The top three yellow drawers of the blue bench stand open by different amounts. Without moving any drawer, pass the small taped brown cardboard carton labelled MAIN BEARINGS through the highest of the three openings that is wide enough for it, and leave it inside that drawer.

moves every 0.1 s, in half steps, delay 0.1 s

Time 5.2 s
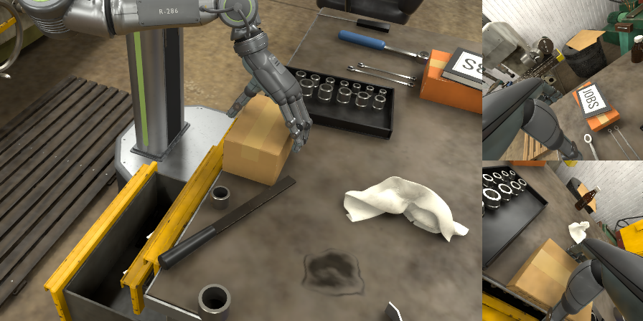C542 R524648439484598488592510462114t518484646i525629647m505625649r485626644l463629618e423595456 L631575535500600500407500536114t518513647i525376648m505376649r485375645l467377622e576587588

Rt500505502i500498501m500495500r500495500
Rm500495500r500495500l501498501
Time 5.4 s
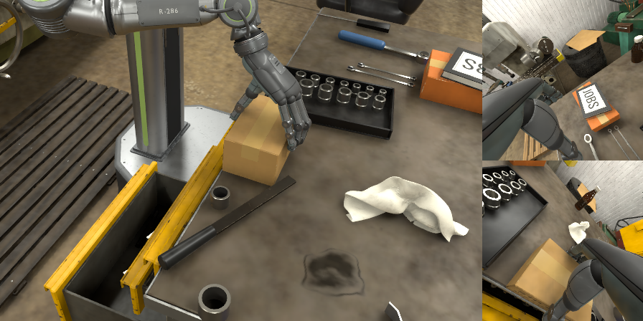C542 R524648439484598488592510462114t518488647i525623649m505621649r485620645l466620624e423595456 L631575535500600500407500536114t518513647i525376648m505376649r485375645l467377622e576587588

Rm500495500r500495500
Rt501512503i500493502m500499500r500499500l501497501
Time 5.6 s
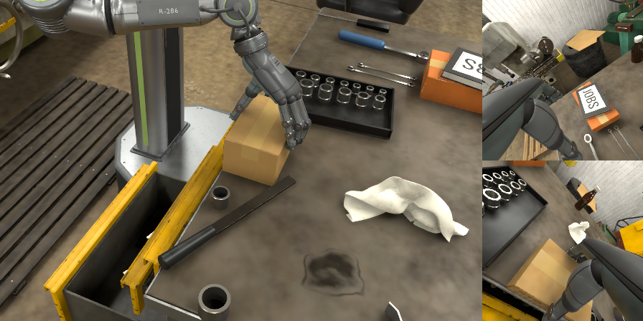C542 R524648439484598488592510462114t517486647i525625648m505618649r485617645l467619624e423595456 L631575535500600500407500536114t518513647i525376648m505376649r485375645l467377622e576587588

Rt501529505i499485504m500495500r500498500l500497502
Rt502545504i499478505m500491500r500495501
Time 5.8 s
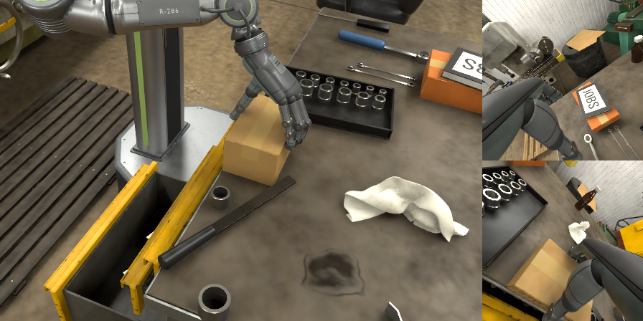C542 R524648439484598488592511462114t517487647i525623649m505618649r485617645l467617625e423595456 L631575535500600500407500536114t518513647i525376648m505376649r485375645l467377622e576587588

Rt502549502i499476504m500488500r500494501
Rr500493501
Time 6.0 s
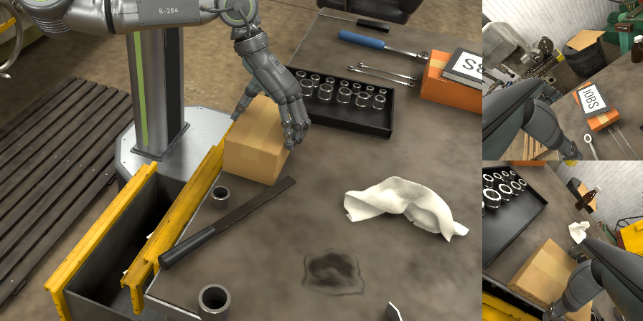C542 R524648440484598488592511462110t518491648i525623649m505617649r485617645l467616626e423595456 L631575535500600500407500536114t518513647i525376648m505376649r485375645l467377622e576587588

Rt501545502m500488500
Ri500480504m500487500
Rr500493501
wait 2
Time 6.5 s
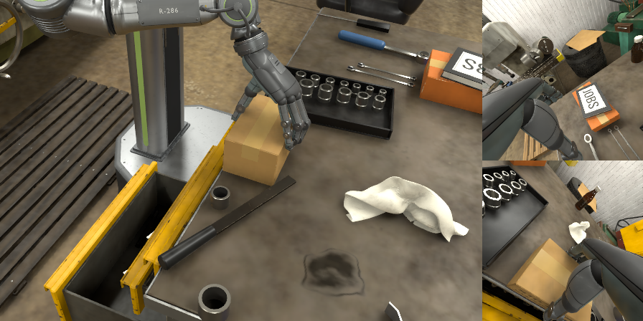C542 R524648440484598488592511463109t518492648i525621649m505616649r485616645l467616626e423595456 L631575535500600500407500536114t518513647i525376648m505376649r485375645l467377622e576587588

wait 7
R495462509497498500500
R487426518495496503500
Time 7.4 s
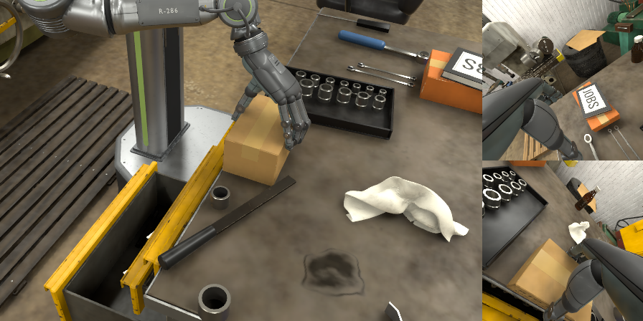C542 R524648440484598488592510462109t518492648i525621649m505616649r485616645l467616626e423595456 L631575535500600500407500536114t518513647i525376648m505376649r485375645l467377622e576587588

R461404532493490507500
R429402550492486515500
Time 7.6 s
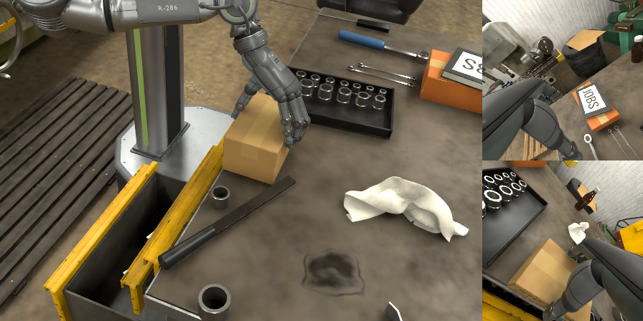C542 R524645440484598487592511463109t518492648i525621649m505616649r485616645l467616626e422592454 L631575535500600500407500536114t518513647i525376648m505376649r485375645l467377622e576587589

R395438562494484522500
R376476564497486524500t499544502i499478504m500488500r501494501
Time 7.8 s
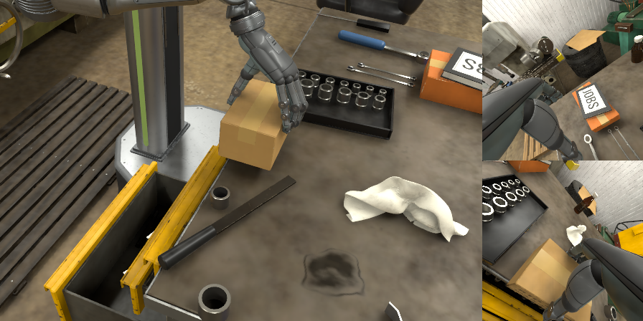C542 R520637442482597484593512466109t519492648i525621649m505616649r485616645l467616626e419580450 L631575535500600500407500536114t518513647i525376648m505376649r485375645l467377622e576587588

R369518557500488524500
R368548546503492521500
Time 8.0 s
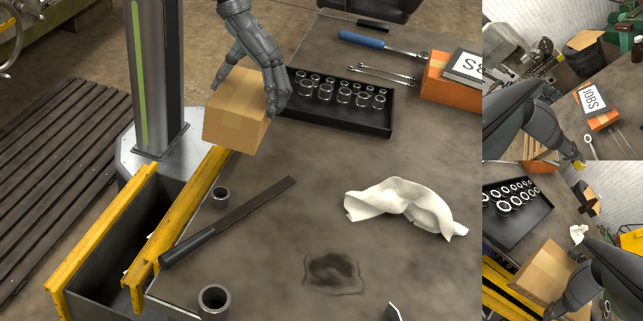C542 R510634447477596482594517469109t518492648i525621649m505616649r485616645l467616626e414567448 L631575535500600500407500536114t518513647i525376648m505376649r485375645l467377622e576587589

R373572535507496517500
R380586524508500509500
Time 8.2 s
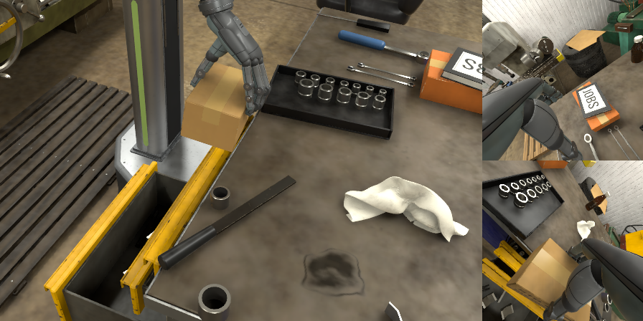C542 R500637451472594481593523472108t518492648i525621649m505617649r486616645l467616626e409560449 L631575535500600500407500536114t518513647i525376648m505376649r485375645l467377622e576587589

R383598517509502505500
R389604511507504501500t498543502i500479504
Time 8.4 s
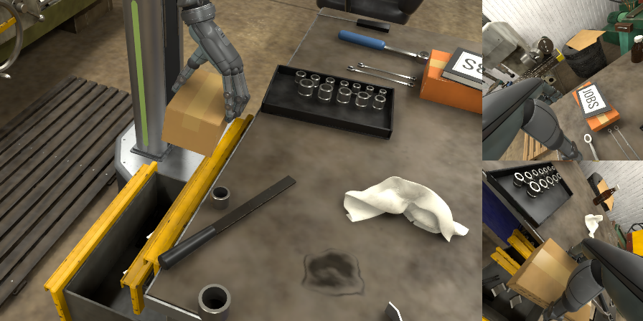C542 R490644453469593483593526473108t518492648i525621649m505617649r486616645l467616626e403559452 L631575535500600500407500536114t518513647i525376648m505376649r485375645l467377622e576587589

R396610506507504498500
R402616502507506495500
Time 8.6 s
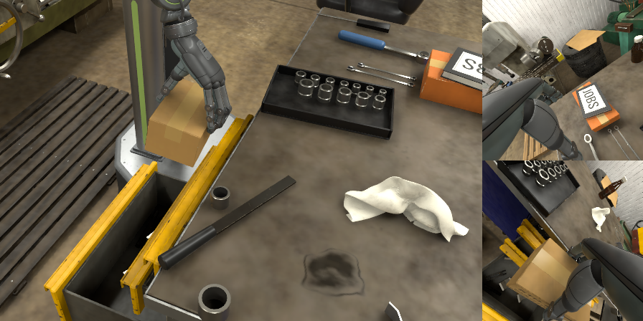C542 R482653454468594486592527473108t518492648i525621649m505617649r486616645l467616626e396562458 L631575535500600500407500536114t518513647i525376648m505376649r485375645l467377622e576586589

R409620500505506494500
R413624498505506491500
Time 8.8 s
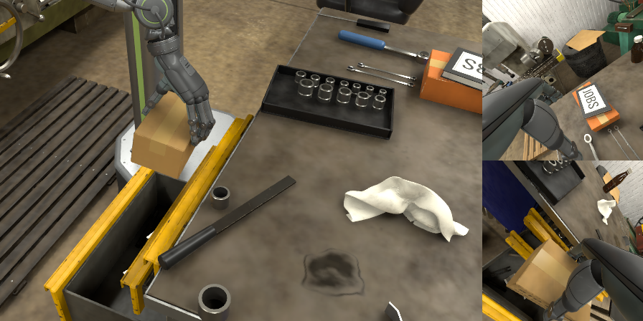C542 R474662454469594488592527473109t518492648i525621649m505617649r486616645l467616626e389567465 L631575535500600500407500536114t518513647i525376648m505376649r485375645l467377622e576586589

R418628499502506489500
R422630498501506487500
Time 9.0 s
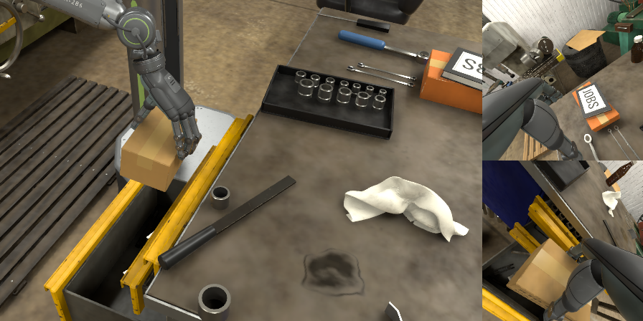C542 R467673454471595490592526472109t518492648i525621649m505617649r486616645l467616626e384574474 L631575535500600500407500536114t518513647i525376648m505376649r485375645l467377622e577586589

R429634499498508487500
R436636497498508487500
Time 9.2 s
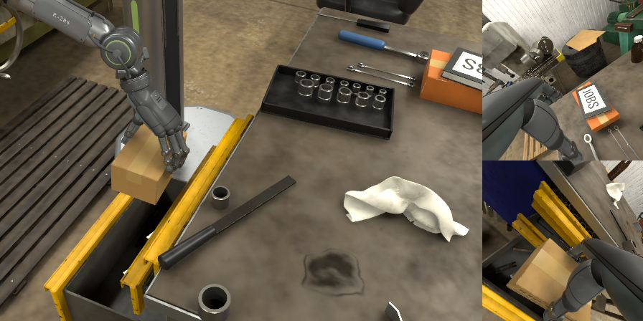C542 R461683453474596491593523470109t518492648i525621649m505617649r486616645l467616626e380582482 L631575535500600500407500536114t518513647i525376648m505376649r485375645l467377622e577586589

R447638496495508488500
R456638493492508488500
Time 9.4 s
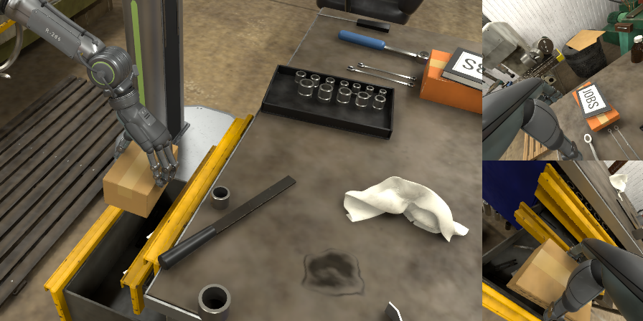C542 R456695453477597492593519468109t517492648i525621649m505617649r486616645l467616626e379589491 L631575535500600500407500536114t518513647i525376648m505376649r485375645l467377622e577586589

R467626495491508489500
R476608497491508489500
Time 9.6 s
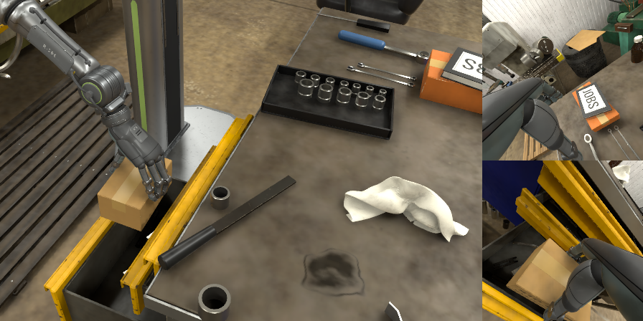C542 R453706452480598491593516466109t517492648i525621649m505617649r486616645l467616626e380598498 L631575535500600500407500536114t518513647i525376648m505376649r485375645l467377622e577586589

R487570499
hold
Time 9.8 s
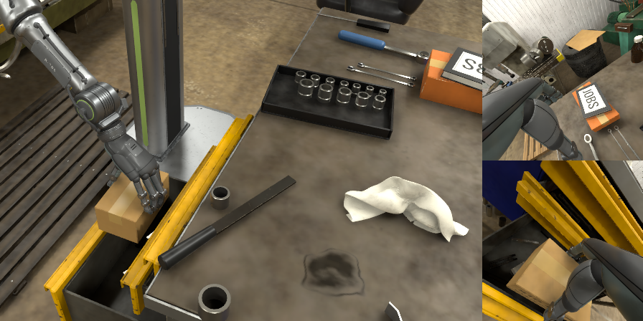C542 R450716451483598489592512464109t517492648i525621649m505617649r486616645l467616626e383605503 L631575535500600500407500536114t518513647i525376648m505376649r485375645l467377622e577586589

hold
R499496501
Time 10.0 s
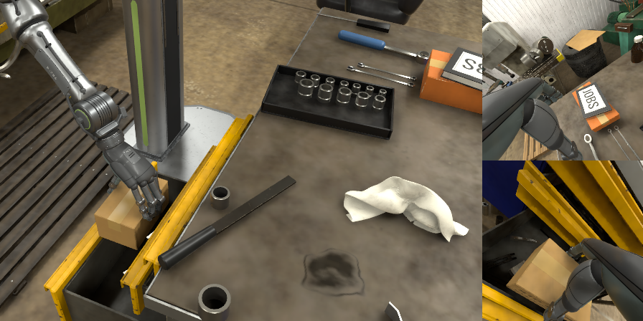C542 R450721451484598488592510463109t517492648i525621649m505617649r486616645l467616626e385608505 L631575535500600500407500536114t518513647i525376648m505376649r485375645l467377622e577586589

R499494501499500501500
hold
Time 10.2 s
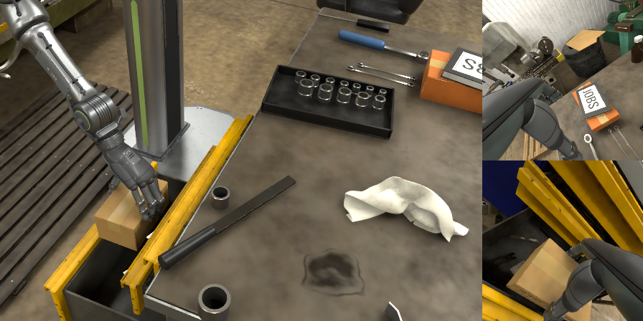C542 R450722451484598488592510463109t517492648i525621649m505617649r486616645l467616626e385609505 L631575535500600500407500536114t518513647i525376648m505376649r485375645l467377622e577586589

hold
hold
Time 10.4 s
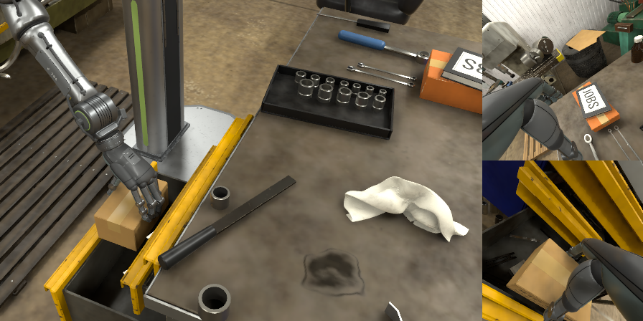C542 R450722451484598488592510463109t517492648i525621649m505617649r486616645l467616626e385609505 L631575535500600500407500536114t518513647i525376648m505376649r485375645l467377622e576586589

R510516498
R520544496
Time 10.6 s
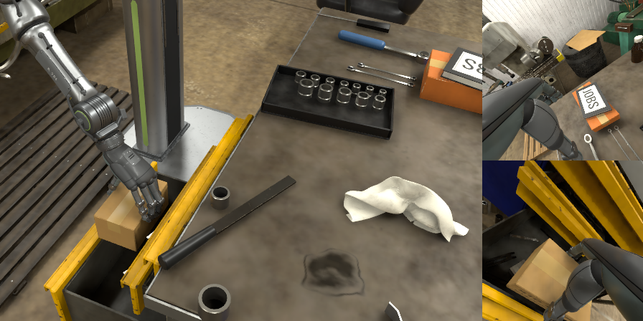C542 R450722451484598488592511463109t517492648i525621649m505617649r486616645l467616626e385609505 L631575535500600500407500536114t518513647i525376648m505376649r485375645l467377622e576586589

R531568492499500501500
R535580491
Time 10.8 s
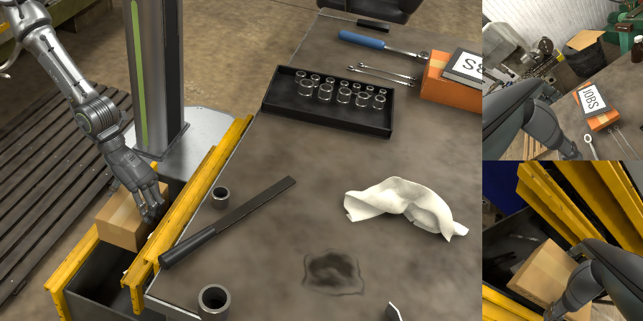C542 R451724451484598488592511463109t517492648i525621649m505617649r486616645l467616626e387611505 L631575535500600500407500536114t518513647i525376648m505376649r485375645l467377622e576586589

R535582488
R533582490
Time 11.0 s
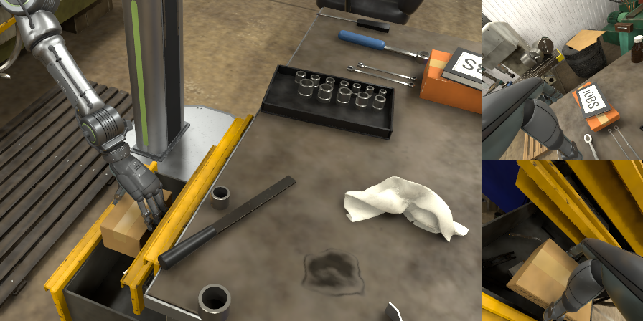C542 R453731450483598488592511463109t517492648i525621649m505617649r486616645l467616626e393617506 L631575535500600500407500536114t518513647i525376648m505376649r485375645l467377622e576586589

R526580491497500500500
R521578494
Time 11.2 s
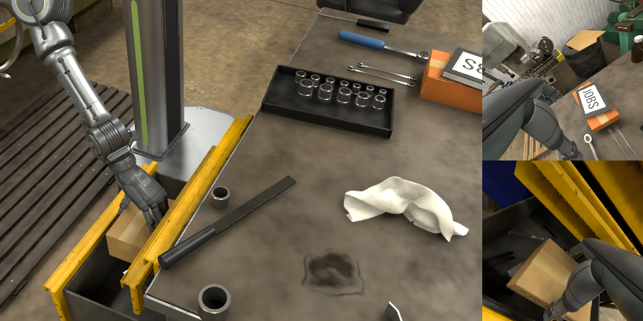C542 R456738449483598488592511463109t517492648i525621649m505617649r486616645l467616626e399622506 L631575535500600500407500536114t518513647i525376648m505376649r485375645l467377622e576586589

R514572496
R510564498
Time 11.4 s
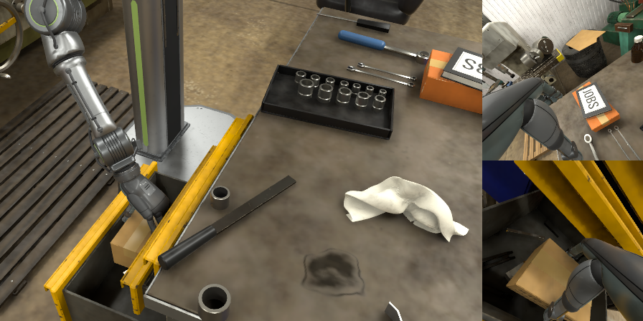C542 R458745448483598488592511463109t517492648i525621649m505617649r486616645l467616626e406627506 L631575535500600500407500536114t518513647i525376648m505376649r485375645l467377622e576587589

R506552500499500501500
R500538500
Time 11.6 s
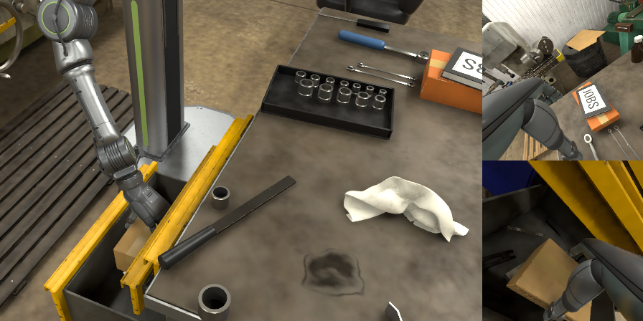C542 R459751448483598487592511462109t517492648i525621649m505617649r486616645l467616626e412630505 L631575535500600500407500536114t518513647i525376648m505376649r485375645l467377622e576587589

R499522501
hold
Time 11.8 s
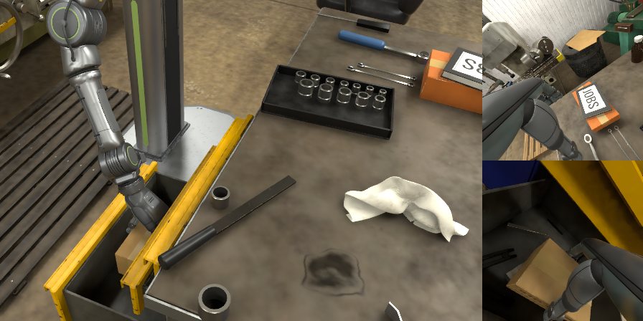C542 R459755448483598487592511462109t517492648i525621649m505617649r486616645l467616626e416632505 L631575535500600500407500536114t518513647i525376648m505376649r485375645l467377622e576587589

hold
hold
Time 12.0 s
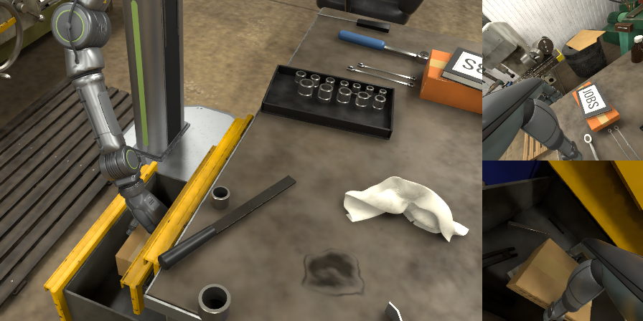C542 R459757448483598487592511462109t517492648i525621649m505617649r486616645l467616626e418633505 L631575535500600500407500536114t518513647i525376648m505376649r485375645l467377622e576587589

hold
Rt499542502i500480504m500487501r499494501
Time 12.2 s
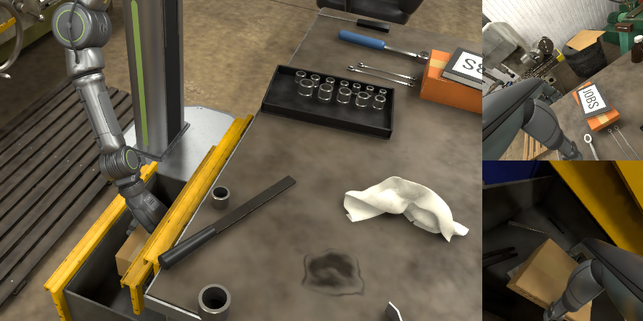C542 R459757448483598487592511462109t517492648i525621649m505617649r486616645l467616626e418633505 L631575535500600500407500536114t518513647i525376648m505376649r485375645l467377622e576587589

Rt500514503i500503499m500507500r500506500l500505497
Rt503481493i502516494m500515498r500510498l498510495
R500496500t506478492i502516494m500517497r501513497l497511494
